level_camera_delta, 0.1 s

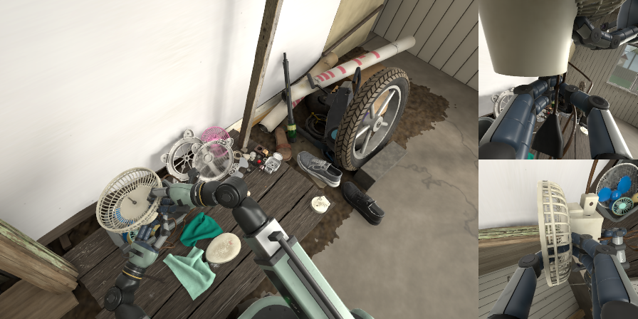R -180 737 363, -87 48 13, 48 88 -5, 0, tips 0 10 138, 12 24 150, -12 24 150. L -163 848 362, 38 -27 88, 81 -35 -46, 0, tips 0 6 143, 12 -1 145, -12 1 145. Camera 1340, 7 82 56, 100 -8 0

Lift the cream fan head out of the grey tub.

R498488500501500503500t500514487i500458480m500457479 L505512499494486499500t500470479i500526485m500523485
